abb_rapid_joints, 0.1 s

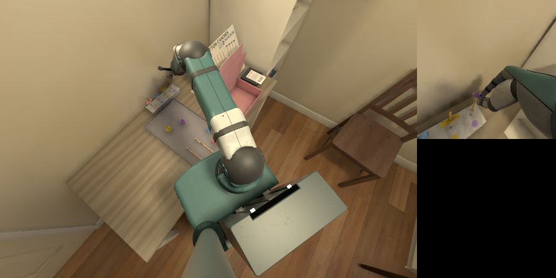R joints 6 71 70 -5 37, 797 -42 146, 25 34 -91, 83 -56 2, 0, tips 16 35 124, 16 57 126, 7 44 65. Torso joints 795. Base. Head -30 66. Camera -8 143 944, 36 -20 -91, -49 -87 0
MoveAbsJ [5.7,70.5,70.2,-5.3,36.9], vmax, fine, tool0;
g_MoveTo 0.3;
Set_thumb [15.6,35.3,124.4];
Set_index [15.9,57.2,125.5];
Set_middle [6.8,44.1,65.2];
Set_torso [794.9];
Set_base [0.0,0.0,0.0];
Set_head [-29.5,65.8];

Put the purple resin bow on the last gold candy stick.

MoveAbsJ [4.9,70.8,70.0,-5.4,35.1], vmax, fine, tool0;
g_MoveTo 0.0;
Set_thumb [16.2,43.4,122.3];
Set_index [16.9,50.1,123.7];
Set_middle [6.7,44.0,65.4];
